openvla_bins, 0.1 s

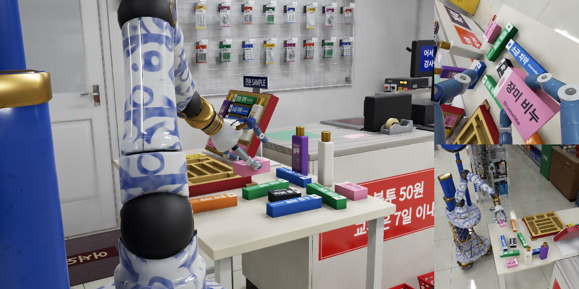R 98 32 1133, 68 52 51, -52 84 -16, 68, tips 0 -52 147, 32 18 146, -33 17 147. Base. Camera 436, -3 -98 -20

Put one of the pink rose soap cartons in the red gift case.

128 128 128 128 128 128 95 128 128 128 128 128 128 128 128 128 140 105 138
